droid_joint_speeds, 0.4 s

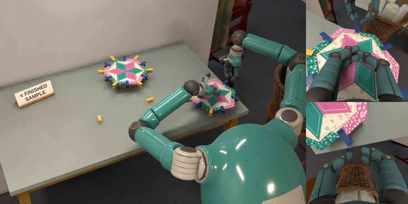R joints 123 79 -83 85 103 -91 43, 582 -319 881, 1 0 -100, 99 -15 1, 20, tips 0 -20 145, 12 18 146, -12 18 146. L joints 96 32 -49 104 59 -58 114, 521 -180 885, 28 -78 -55, -90 -41 12, 0, tips 0 8 144, 12 -2 146, -12 1 141. Torso joints 324. Base. Camera -693 833 2182, 65 -36 -67, -45 -89 5

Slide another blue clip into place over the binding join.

[-0.03, -0.01, 0.00, 0.03, -0.01, 0.04, 0.02, 0.84, 0.000, 0.000, 0.000, 0.000, 0.000, 0.000, 0.000, 0.000, 0.000, 0.00, 0.00, 0.00, 0.00, 0.00, 0.00, 0.00, 1.00, 0.000, 0.000, 0.000, 0.000, 0.000, 0.000, 0.000, 0.000, 0.000, 0.000, 0.000, 0.000, 0.000]
